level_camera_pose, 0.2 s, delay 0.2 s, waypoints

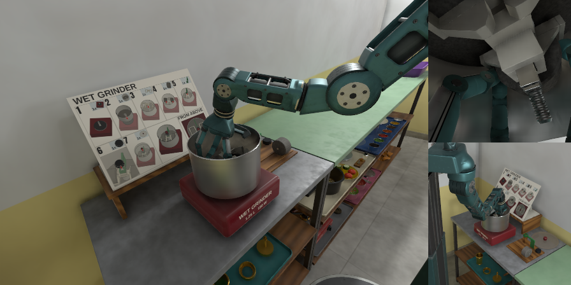R -68 353 517, -46 84 -30, -23 -43 -87, 42, tips 0 -6 152, 66 38 153, -5 3 151. Base. Camera 514, -6 49 87, 99 12 0
R483588379454584470477457413042t500500500i500500500m500500500 B500500500

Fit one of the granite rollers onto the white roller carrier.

R483588379454584470477456413066t500490501i516509495m491505502
